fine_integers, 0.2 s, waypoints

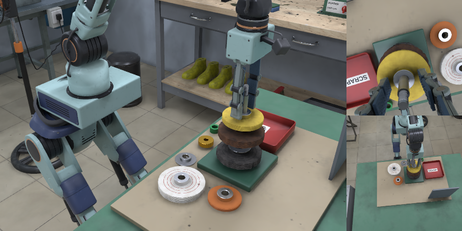R 577 4 190, 0 1 -100, -1 -100 -1, 50. Base. Camera 922 -691 630, -53 67 -53, 78 62 0
57667,375,19049,-31353,179,-18,4984,0,0,0

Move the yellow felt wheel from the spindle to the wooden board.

57716,408,18540,-31345,57,-12,4981,44,55,-4
